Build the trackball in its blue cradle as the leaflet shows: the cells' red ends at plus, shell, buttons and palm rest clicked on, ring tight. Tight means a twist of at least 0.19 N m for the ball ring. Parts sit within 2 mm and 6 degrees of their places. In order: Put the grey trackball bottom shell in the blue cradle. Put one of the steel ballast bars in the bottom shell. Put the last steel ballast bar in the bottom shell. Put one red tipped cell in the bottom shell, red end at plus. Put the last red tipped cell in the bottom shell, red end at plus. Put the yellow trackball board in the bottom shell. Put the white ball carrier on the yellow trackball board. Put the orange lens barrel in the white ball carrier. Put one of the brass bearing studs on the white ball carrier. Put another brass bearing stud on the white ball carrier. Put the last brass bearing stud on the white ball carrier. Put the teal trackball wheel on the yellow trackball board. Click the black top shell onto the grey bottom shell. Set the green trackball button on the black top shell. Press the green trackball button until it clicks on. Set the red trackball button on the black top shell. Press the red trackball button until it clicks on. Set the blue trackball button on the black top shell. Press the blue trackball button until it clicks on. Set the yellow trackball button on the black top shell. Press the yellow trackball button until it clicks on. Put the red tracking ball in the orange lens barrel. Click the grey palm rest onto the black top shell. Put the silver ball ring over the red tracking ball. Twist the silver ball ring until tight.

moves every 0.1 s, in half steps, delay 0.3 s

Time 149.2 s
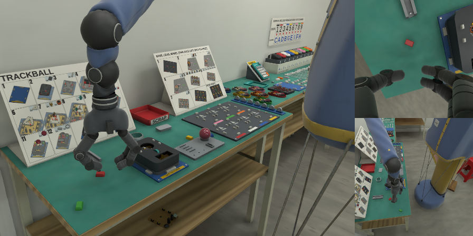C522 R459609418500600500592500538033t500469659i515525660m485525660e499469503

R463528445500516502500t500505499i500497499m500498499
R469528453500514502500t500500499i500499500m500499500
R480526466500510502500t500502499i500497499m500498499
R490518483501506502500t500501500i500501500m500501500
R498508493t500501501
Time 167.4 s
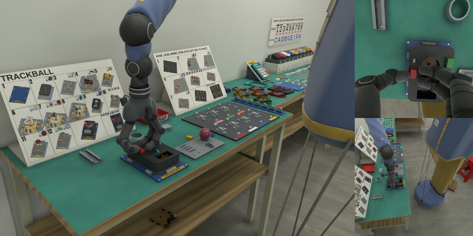C522 R477611450499600500571500570018t500479659i515519660m485519660e513466534

R512518509
R504518499
hold
hold
Rt500499504
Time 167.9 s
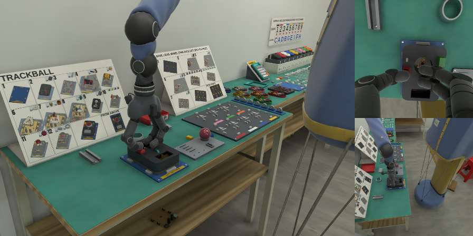C522 R480611453499600500571501570018t500479657i515519660m485519660e516466537

hold
Rt500499505
hold
R504510501t500498505
hold
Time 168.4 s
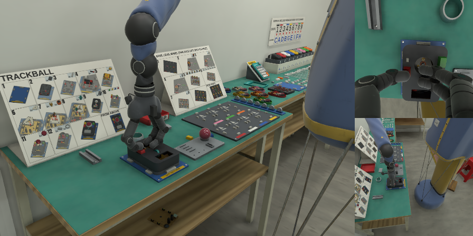C522 R480611453499600500571501570017t500480656i515519660m485519660e516466537

Rt500497505
hold
Rt500496505
Rt500496506
Rt500495506
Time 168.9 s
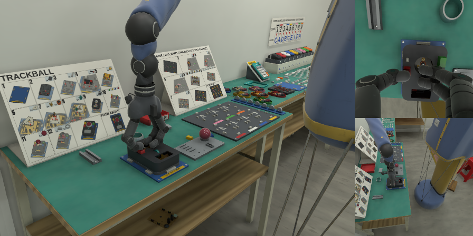C522 R480611453498600499571502571016t500481657i515519660m485519660e516466538

hold
hold
Rt500494506
hold
hold
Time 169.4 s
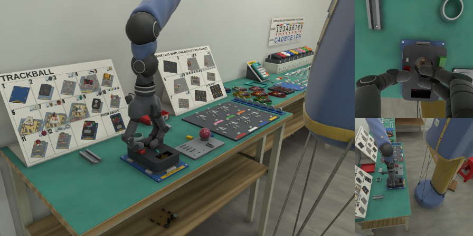C522 R480611453498600499571502571016t500481658i515519660m485519660e516466538

R502502500t500493506
R502484500t500492506i500501500m500501500e499484496
R509472506502508499500t500487505i500505500m500505500
R521468516500518498500t500492501
R541468533499534498500t500500496
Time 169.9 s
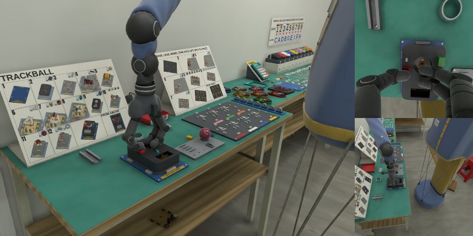C522 R480609454499600500571501570020t500477662i515520660m485520660e517464538

R559470550497550495500t500504495
R572476564497560495500t500504496e571498584
R579482572497566495500e582500589
R582486573498570493500e591506589
R584490573498572491500e597512587
